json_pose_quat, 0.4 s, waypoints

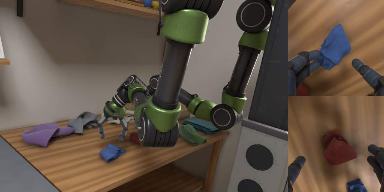R 526 -215 99, 0 0 -100, -99 14 0, 116, tips 0 -67 145, 12 67 147, -12 67 147. L 482 35 95, 0 0 -100, 71 71 0, 59, tips 0 39 146, 12 -37 147, -12 -37 147. Base. Camera -266 745 533, 63 -74 -23, -74 -66 13
{"right": {"position": [0.526, -0.215, 0.099], "rotation": [0.002, -0.656, 0.755, -0.001], "gripper": 0.116, "thumb": [0.000, -0.067, 0.145], "index": [0.012, 0.067, 0.147], "middle": [-0.012, 0.067, 0.147]}, "left": {"position": [0.482, 0.035, 0.095], "rotation": [0.001, -0.384, -0.924, 0.000], "gripper": 0.059, "thumb": [0.000, 0.039, 0.146], "index": [0.012, -0.037, 0.147], "middle": [-0.012, -0.037, 0.147]}, "base": [0.000, 0.000, 0.000]}

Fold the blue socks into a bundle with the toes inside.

{"right": {"thumb": [0.000, -0.066, 0.146], "index": [0.012, 0.066, 0.147], "middle": [-0.012, 0.066, 0.147]}, "left": {"position": [0.477, 0.028, 0.089], "rotation": [-0.020, -0.296, -0.955, -0.002], "gripper": 0.045, "thumb": [0.000, 0.028, 0.143], "index": [0.012, -0.029, 0.146], "middle": [-0.012, -0.029, 0.145]}}
